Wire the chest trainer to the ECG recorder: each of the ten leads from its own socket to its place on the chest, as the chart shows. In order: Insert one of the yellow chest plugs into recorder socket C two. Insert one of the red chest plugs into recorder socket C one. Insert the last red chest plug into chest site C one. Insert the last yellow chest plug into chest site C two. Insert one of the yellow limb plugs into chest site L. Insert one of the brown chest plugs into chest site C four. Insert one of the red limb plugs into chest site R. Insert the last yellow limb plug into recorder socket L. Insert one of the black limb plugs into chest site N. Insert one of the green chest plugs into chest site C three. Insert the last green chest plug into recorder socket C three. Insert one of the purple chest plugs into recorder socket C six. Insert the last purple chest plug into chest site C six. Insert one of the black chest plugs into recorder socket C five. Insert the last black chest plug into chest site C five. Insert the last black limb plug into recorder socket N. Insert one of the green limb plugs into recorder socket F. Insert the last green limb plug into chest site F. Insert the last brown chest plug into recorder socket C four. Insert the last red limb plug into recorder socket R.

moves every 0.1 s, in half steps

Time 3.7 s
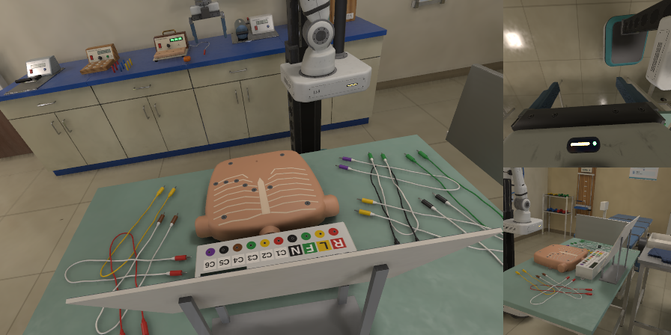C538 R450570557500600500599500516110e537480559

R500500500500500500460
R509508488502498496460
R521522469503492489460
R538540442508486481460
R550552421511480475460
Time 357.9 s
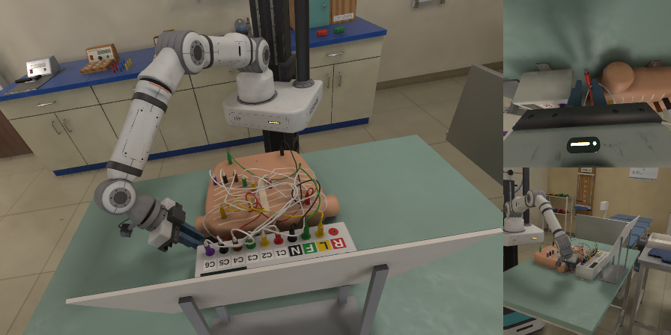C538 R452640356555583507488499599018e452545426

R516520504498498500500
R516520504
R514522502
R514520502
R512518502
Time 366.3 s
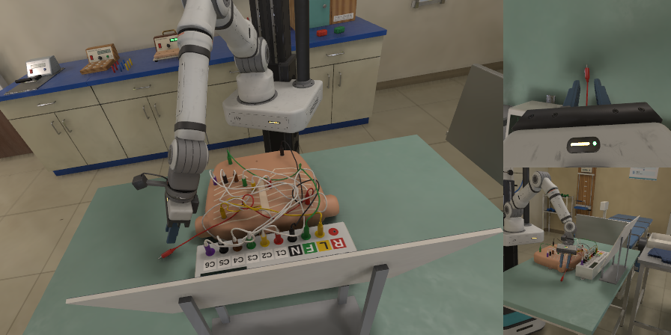C538 R433633358456589485468500595027e473518434

hold
hold
hold
hold
R480516495502502498490
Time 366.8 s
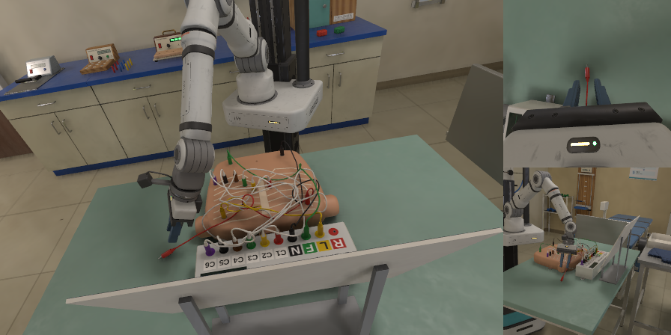C538 R433633358454587485468500595027e474518434

R464532489502502494500
R456546487502504492500
R466546489502504494500
R480536495
R490522496
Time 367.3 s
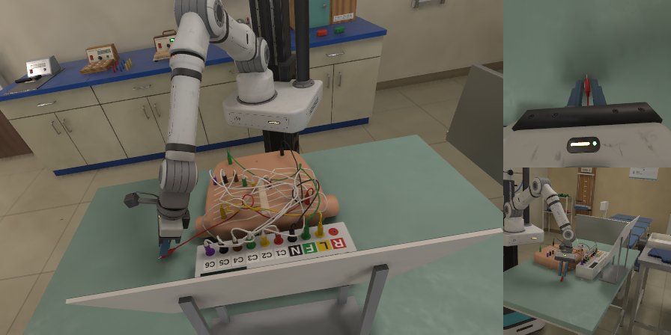C538 R425643356458590488471499596017e468527429

R496512500
R500510502
R502510502
R502508500
R502506500
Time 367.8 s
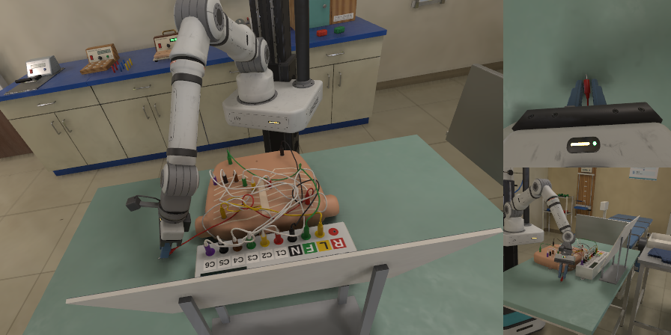C538 R425646356457590487471500596017e467529428

R502506500
hold
R502502502
hold
R500500500
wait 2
R500500502500500500483
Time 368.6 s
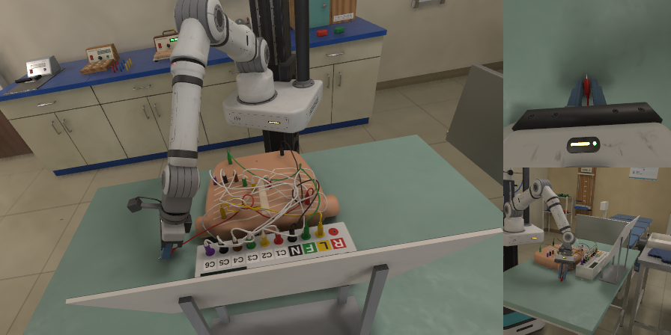C538 R425646356457590487471500596017e467530428

hold
hold
hold
hold
hold
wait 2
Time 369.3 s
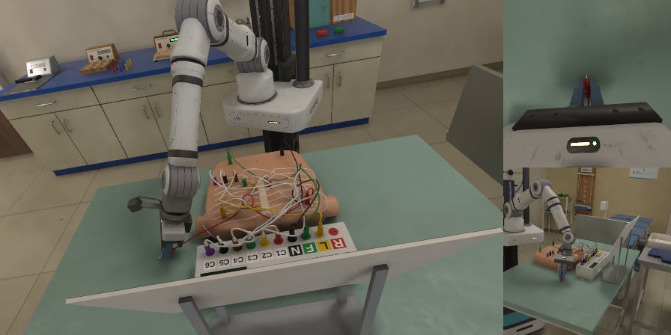C538 R425647356457590487471500596011e467530428

R500476500
R500448500
R500412500
R504392502500502500500
R518382504492514498500
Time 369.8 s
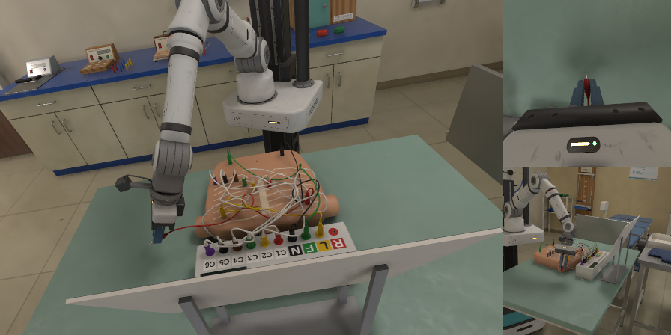C538 R425631356457590487471500596011e469520434

R536386509482528496500
R552406513474538495500
R562428516470544495500
R568446516468548493500
R574454518468548491500
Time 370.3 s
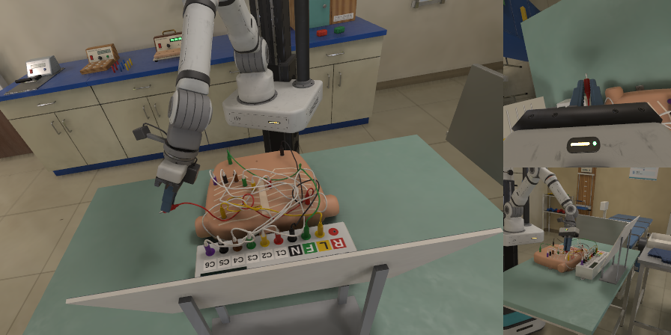C538 R441608359456587480508526596011e478505445

R579458520468544489500
R581460520468544487500
R585462520466542487500
R587466520466542485500
R589470520466540483500
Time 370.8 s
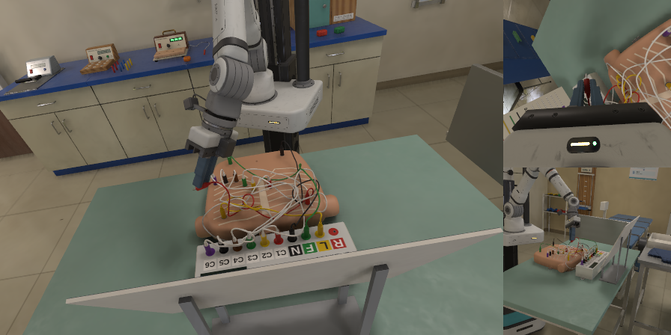C538 R462598365456585471545549575011e488495456

R590472516467540481500
R592478512467540479500
R594484506467538479500
R594492502467538477500
R596498498469538475500
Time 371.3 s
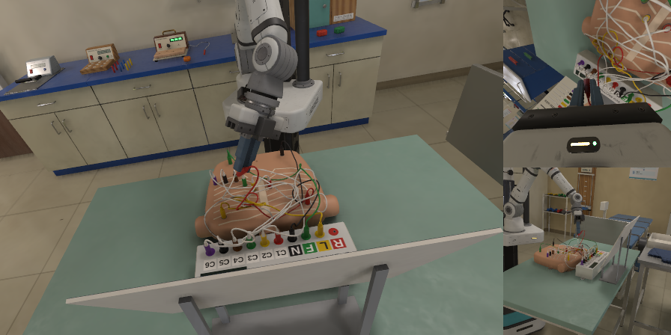C538 R485594367460583461575554538011e497491464

R598504491469536473500
R598510485469536471500
R598512482471536469500
R598512480471536469500
R595512476471538467500
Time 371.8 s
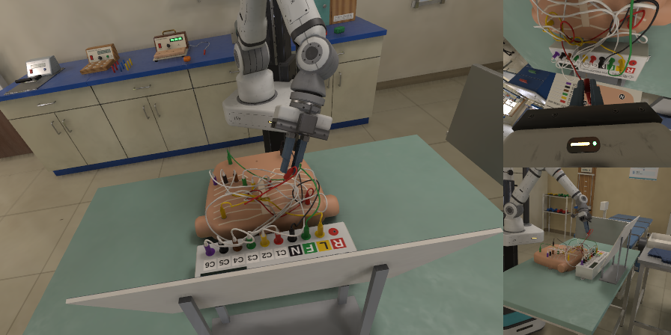C538 R510597363466581452593537498011e506493462

R589512470471538467500
R581512462471538465500
R575516458473538465500
R561534460477532469500
R545556467481524474500
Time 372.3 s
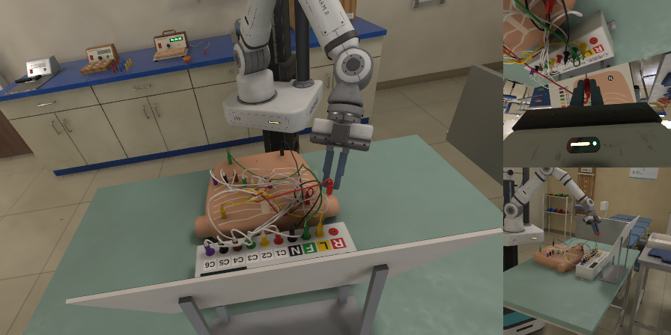C538 R529603353472578444593506463011e515500455

R524584481488514484500
R510600494
R502592500
R500568500
R498536502
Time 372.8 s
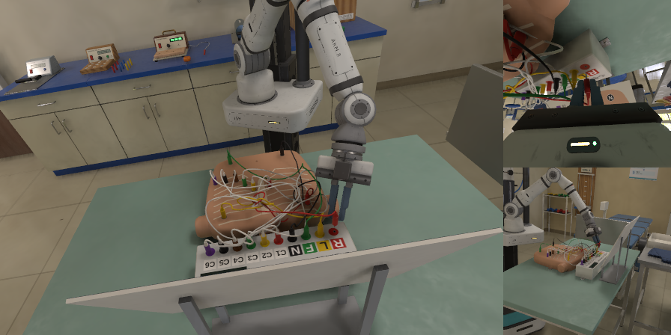C538 R531623351473577442591500459011e520511445

hold
hold
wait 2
R500500500
R502504500
R502508498
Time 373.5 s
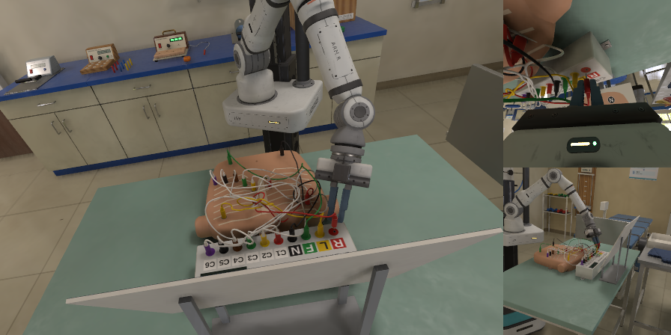C538 R531624352473577442591500459011e520512444

R502510498
R500512500
R500512500
R500512500
R500510500
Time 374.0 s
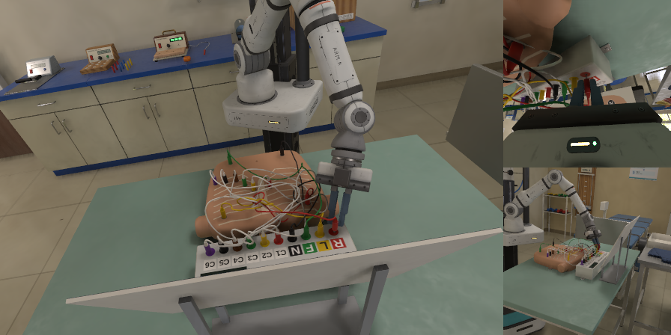C538 R531627351473577442591500459011e521513443

R498512500
R500516500
R500518500
R500520500
R500522500
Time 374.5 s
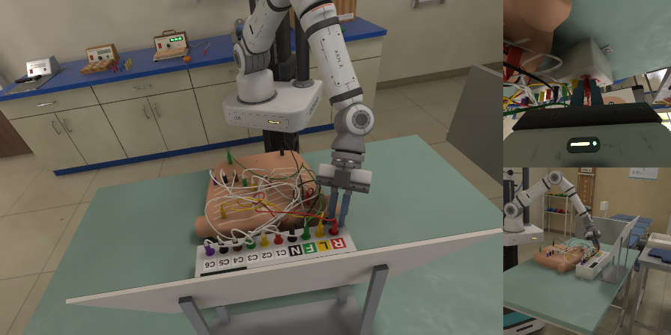C538 R531628352473576441591500458011e522514442

R500526500
R500530498
R498530498
R500502496500500500500
hold
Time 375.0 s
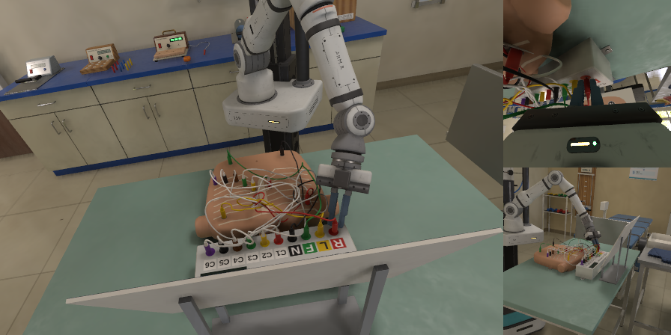C538 R531628352472575440591500458011e522515442

hold
hold
hold
hold
R500508496
R502514498498500500500
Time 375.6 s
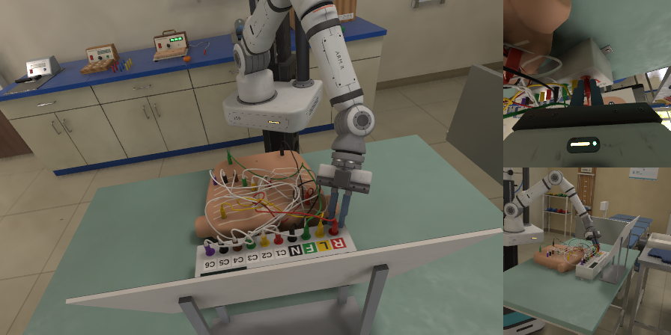C538 R531628352472575440591500458011e522515442

R502520498496500502500
R502524498
R502524498500498500500
R500524498500498500500
R500516498498498500500
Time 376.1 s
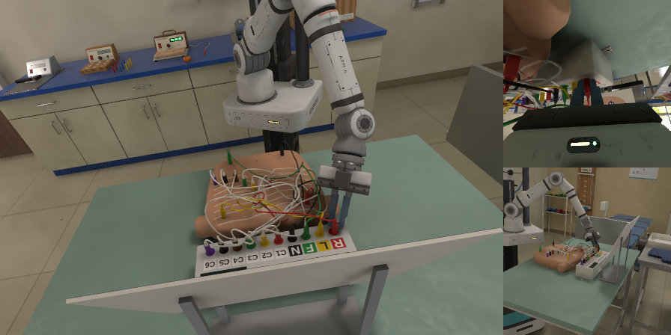C538 R531630352470571436591500458011e524516441

hold
R502518498502500500500
R500518498502500500500
R500512498
R500504498
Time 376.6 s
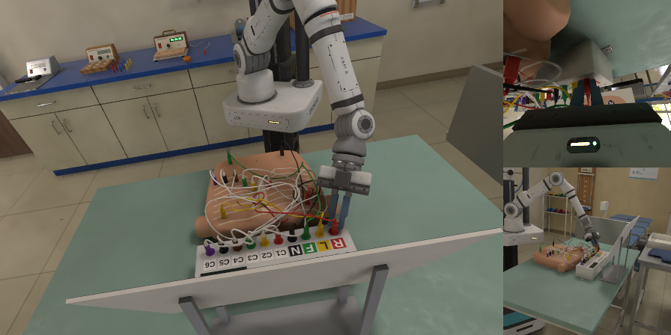C538 R531630352470570435591500458011e524516441

hold
hold
R500500500500500500500
hold
hold
hold
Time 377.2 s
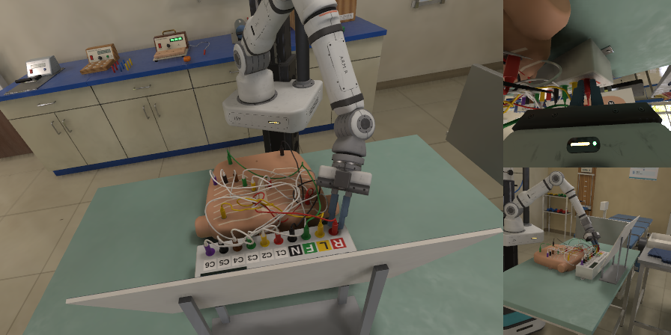C538 R531630352470570435591500458011e524516442

R500500500500500500511
hold
hold
hold
hold
R502494504
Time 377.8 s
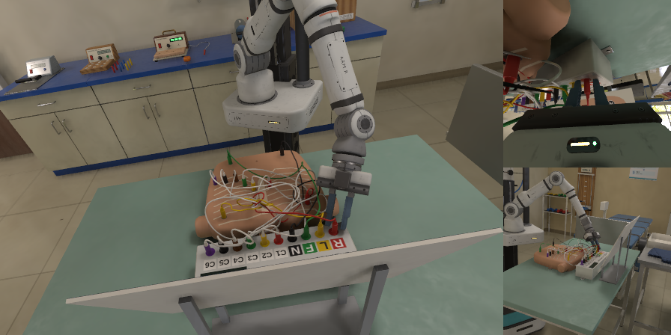C538 R531630352470570435591500458022e524516442

R506488512502500500500
R513472526
R519458540
R525442551
R528434561
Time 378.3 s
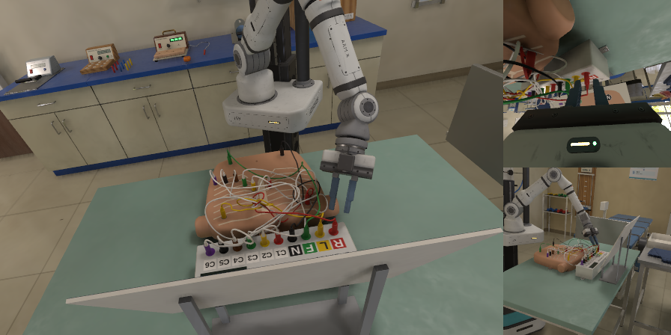C538 R535622359471571436591500458022e524508449

R523422555500500500500
R519414546
R513416528
R506422514
R502440504
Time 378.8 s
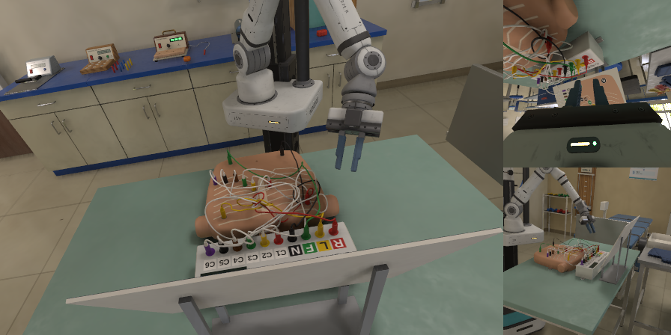C538 R539601369471571436591500459022e521496464

R498458500
R500480498
hold
hold
R500500500
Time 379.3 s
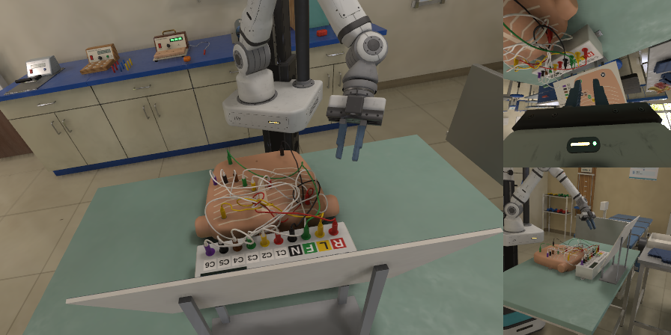C538 R539596369471571436591500458022e519494466

hold
hold
hold
hold
hold
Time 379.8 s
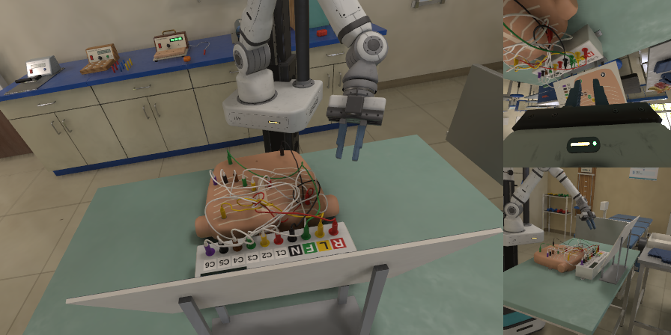C538 R539596369471571436591500458022e519494466

hold
hold
hold
hold
hold
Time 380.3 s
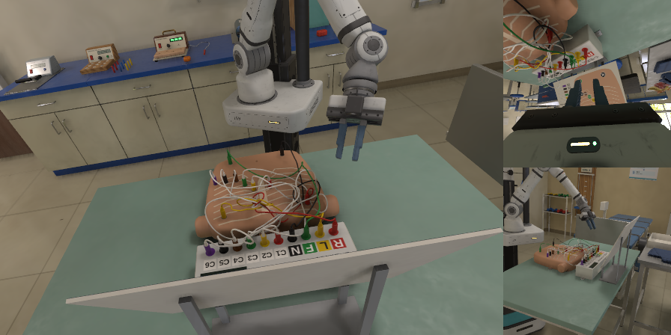C538 R539596369471571436591500458022e519494466

done
